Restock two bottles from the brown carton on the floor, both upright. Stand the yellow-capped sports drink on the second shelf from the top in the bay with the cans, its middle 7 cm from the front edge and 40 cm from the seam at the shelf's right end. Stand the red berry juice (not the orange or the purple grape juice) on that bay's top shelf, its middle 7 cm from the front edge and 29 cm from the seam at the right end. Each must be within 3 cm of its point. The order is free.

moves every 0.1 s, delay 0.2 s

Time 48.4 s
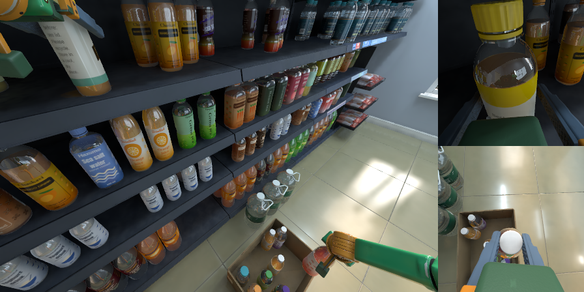C540 R602658301543587525550500414032e592569254 L429506347478533592597500524080e419521262

R486470507501494499500 L505483471507500501500e493505497
R482462510501492500500 L510482468508501502500e494505498
R481459511500491500500 L515485470507502502500e497503498
R480457512500490500500 L525494479506505501500
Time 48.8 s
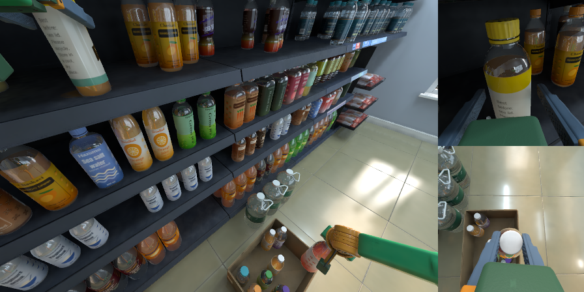C540 R596645304540587529558500419032e594564253 L433499336478523595597500523080e416523260

R480457512501490499500 L537506492504509501500
R480456512501490500500 L547515502501511500500
R480457512501490500500 L552521507500513500500
R479457512501490500500 L555523508500514500500
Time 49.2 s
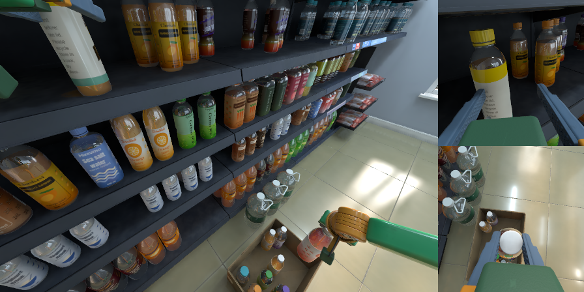C540 R588627309536587534569500428032e595557251 L449502333489518598599500511080e417523261

R479456512501490499500 L555524508499514500500
R479456512500491500500 L554524508499514500500
R479456512501491500500 L555524509499515500500
R478456512501490500500 L555524509500515500500
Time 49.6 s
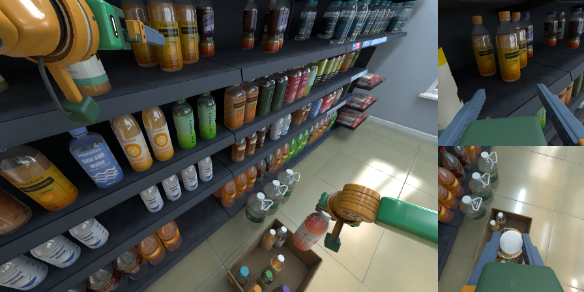C540 R580610314531587538578500438032e594551252 L472512337508518598600500492080e421522267

R479456512501490500500e492480508 L555525508500515500500
R479456512501490500500e490479509 L554525506500514500500
R479456512501490500500 L553525505499514500500
R478456511501490500500 L550528501500513500500e521505517
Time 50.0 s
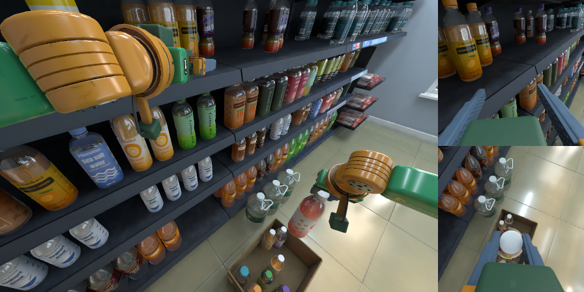C540 R572592319525587543587500450032e591543255 L495522341526518595596501473080e429523275

R479457511501491500500 L545531494500511500500
R479456511502491500500 L539536485501509500500e520505513
R479456511502490500500 L534540479501507499500e521507513
R478456510502490499500 L531543475500506499500
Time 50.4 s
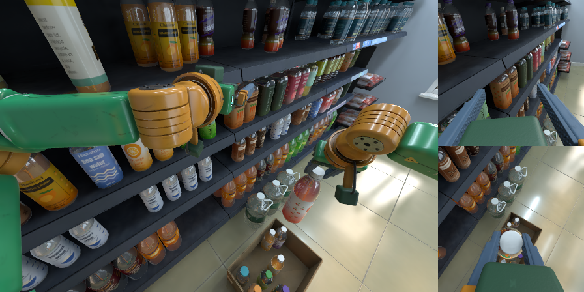C540 R563575324519587546593500462032e586535259 L513536338539517591592501460080e438525281

R478457510501491499500 L530543475500505500500
R478457511501490500500 L530543475501505500500
R479457511502490500500 L530542475501505500500
R480458510502491500500 L529541475500505500500
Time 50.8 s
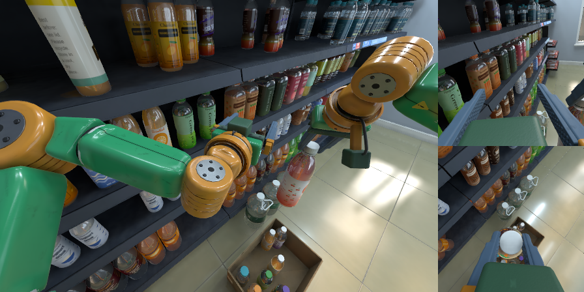C540 R556559328513587547597499474032e577528263 L525552329544516588589501455080e450529287

R481459509502492500500 L527538476500505500500
R484467507502493500500 L521531481500504500500e530515501
R489477505502495500500 L514521486500503500500e522505497
R494487502 L508511492e512500497
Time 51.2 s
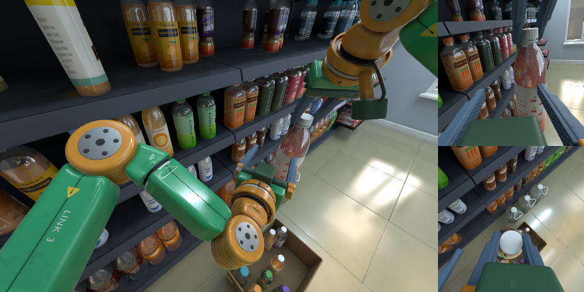C540 R548544332507587549599500486032e564521266 L537568320549515586587501450080e466537289

R497494499 L503504496e504499499
Le500499500
hold
hold
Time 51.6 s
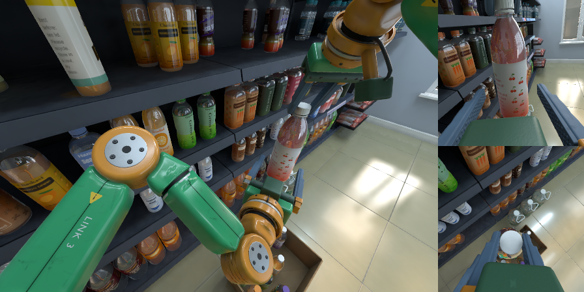C540 R547541333506587550599500488032e562520267 L539571318550515585586501449080e470537288

hold
L498499499
L497499499
hold
L498499498
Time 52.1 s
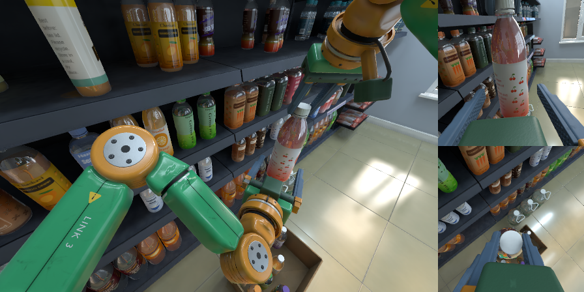C540 R547541333506587549599500488032e562520267 L539571318551516585586501449080e469537288

hold
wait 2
R498495498 L499496499
R498490498e497492500 L499492499e499493500
R498485498e499486500 L498487498e500488501
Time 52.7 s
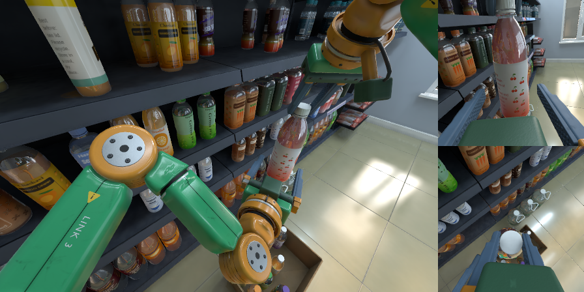C540 R547541333506587549599500488032e561520267 L539570318551516585586501449080e469537288

R499481497e501482500 L498482498e500483501
R499478497e498479501 L499478498e499480500
R499473498e494477501 L499474499e498477500
R498470498e492476501 L498472499e498475500
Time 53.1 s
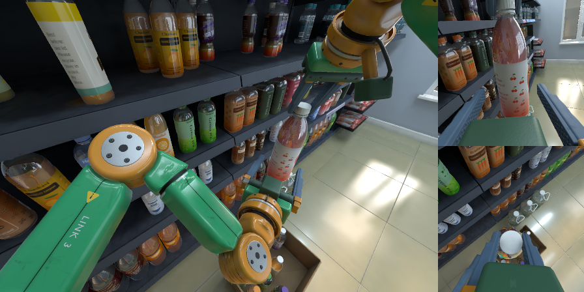C540 R547541333506587549599500488032e561521266 L539570318551516585586501449080e469538288

R498473498e496477501 L498475499e499477500
R498475498e498477501 L498476498e499477500
R499476498e499478501 L499477498e500478500
R499476497e499478501 L499477498e500478500
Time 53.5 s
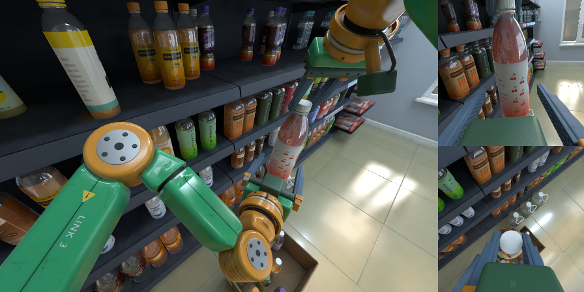C540 R547540333506587549599500488032e560519267 L538569318551516585586501449080e468536288

R499476497e499478500 L499477499e499479500
R498475497e497478500 L499477499e499479500
R498477497e498479501 L498478498e499480501
R498477497e498479501 L498477498e499479500
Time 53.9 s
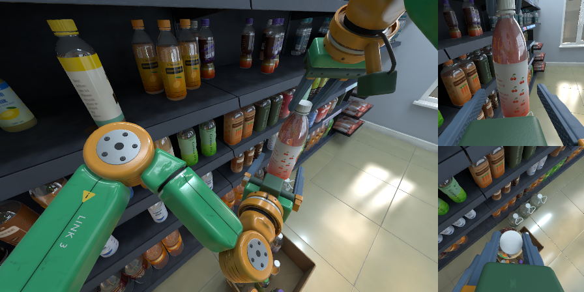C540 R547539333506587549599500488032e559520266 L538569318550516585586501449080e468537288

R498478498e499480501 L499479498e500480500
R498477498e498479501 L499478499e500479500
R499477497e499479501 L499478498e499479501
R499476497e498479501 L498478498e499479501
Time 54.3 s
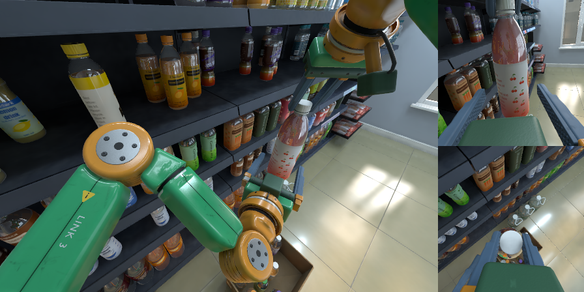C540 R547540333506587549599500488032e560519266 L539569318551516585586501449080e468536288

R498477497e499479501 L498478498e499479501
R498477497e499478501 L498478499e499479501
R498475497e498477501 L498476499e499478500
R499475497e497477501 L499476498e500478500
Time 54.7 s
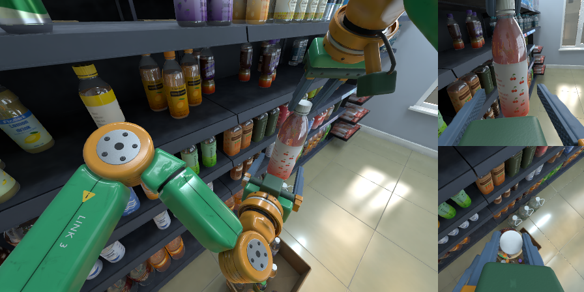C540 R547540333506587549599500488032e560519266 L538569318551516585586501449080e468536288

R498476497e497478501 L499477498e500479500
R498477497e498479501 L499478498e500480500
R498480497e501480501 L498481498e500481501
R498484497e505483501 L498486498e501484502
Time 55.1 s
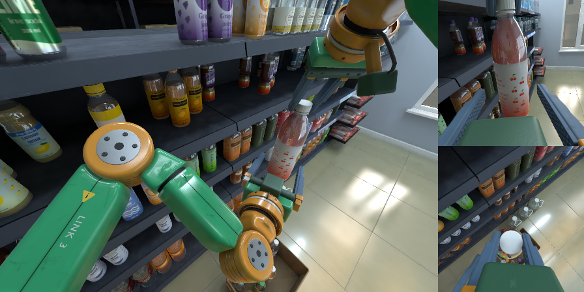C540 R547539333506587549599500488032e560519266 L539569318550516585586501449080e468536288

R499489497e504489501 L498491498e501490501
hold
hold
hold
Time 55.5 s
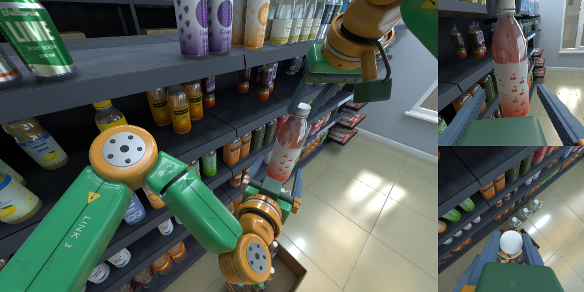C540 R547541333506587550599500488032e562520266 L538571318550516585586501449080e469537288

hold
L503499505
L508500512
L514502521500500499500
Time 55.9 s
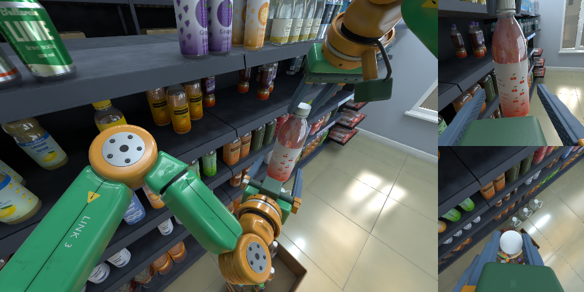C540 R547541333506587550599500488032e562520266 L539571319550516585586501449080e469537288

L518503528
L518502529
L515500524
L509499517
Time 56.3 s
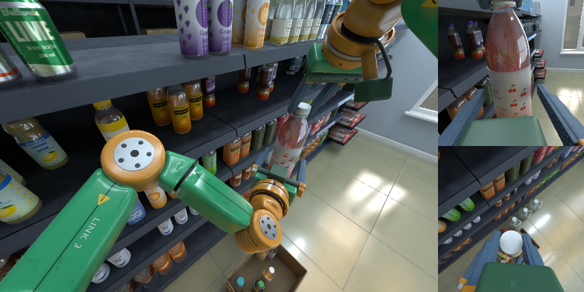C540 R547541333506587549599500488032e561520266 L546572330550515585586500449080e472540288

L505499510
L501498504
hold
hold
